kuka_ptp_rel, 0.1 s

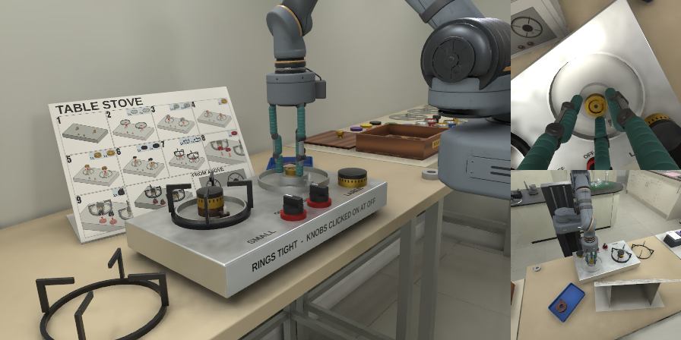R joints -65 71 31 108 -12 48 153, 483 108 106, 0 0 -100, 15 -99 0, 41. Torso joints 800. Camera -94 811 356, 68 -69 -27, -72 -69 -5

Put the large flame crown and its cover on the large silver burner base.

PTP_REL {A1 0.29, A2 -0.31, A3 -0.94, A4 -0.13, A5 -0.35, A6 1.24, A7 -0.34}
